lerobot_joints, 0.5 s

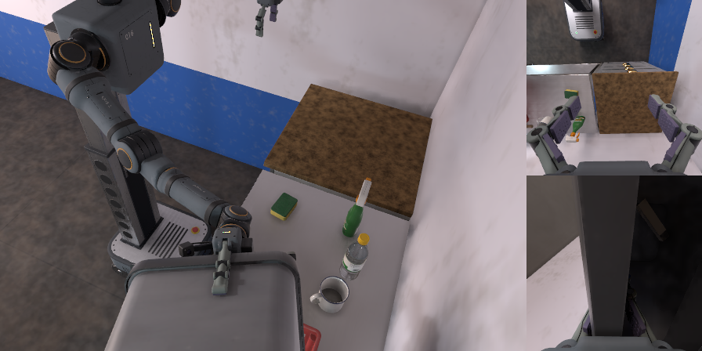R joints 60 19 34 -111 -56 23, 716 -602 560, 30 -83 47, 31 -38 -87, 5. L joints 3 139 116 137 -73 17, 405 333 498, 0 0 -100, 0 100 0, 106. Torso joints 931. Camera 860 -840 1161, -22 62 -75, 92 39 5
{"right_j1.pos": 60.1, "right_j2.pos": 19.3, "right_j3.pos": 33.8, "right_j4.pos": -111.3, "right_j5.pos": -56.2, "right_j6.pos": 23.1, "right_grip.pos": 5, "left_j1.pos": 2.8, "left_j2.pos": 139.0, "left_j3.pos": 115.9, "left_j4.pos": 136.7, "left_j5.pos": -73.2, "left_j6.pos": 17.4, "left_grip.pos": 100, "t1.pos": 931.0}

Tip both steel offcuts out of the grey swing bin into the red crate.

{"right_j1.pos": 46.8, "right_j2.pos": 19.9, "right_j3.pos": 42.6, "right_j4.pos": -137.1, "right_j5.pos": -65.7, "right_j6.pos": 43.7, "right_grip.pos": 0, "left_j1.pos": 3.7, "left_j2.pos": 137.4, "left_j3.pos": 116.5, "left_j4.pos": 135.3, "left_j5.pos": -74.0, "left_j6.pos": 18.2, "left_grip.pos": 100, "t1.pos": 931.6}
